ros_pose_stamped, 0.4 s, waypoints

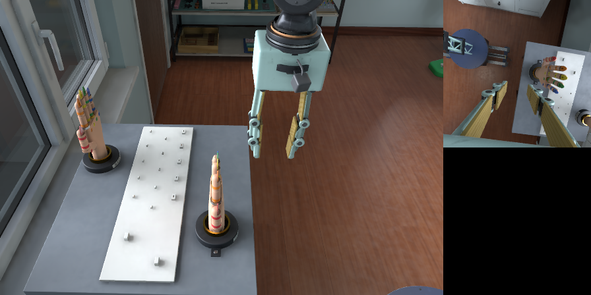R 637 -160 1039, 2 0 -100, 100 2 2, 60. Base. Camera 741 404 1544, 1 -74 -67, -100 -2 1
pose: {position: {x: 0.6372, y: -0.1602, z: 1.0391}, orientation: {x: 0.700, y: 0.714, z: 0.006, w: 0.007}}
gripper: {position: 0.0603}
base: {forward: 0.0000, left: 0.0000, turn_left: 0.000}

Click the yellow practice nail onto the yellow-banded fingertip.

pose: {position: {x: 0.6099, y: -0.1648, z: 1.0145}, orientation: {x: 0.700, y: 0.714, z: 0.002, w: 0.001}}
gripper: {position: 0.0601}
base: {forward: 0.0004, left: -0.0001, turn_left: 0.000}
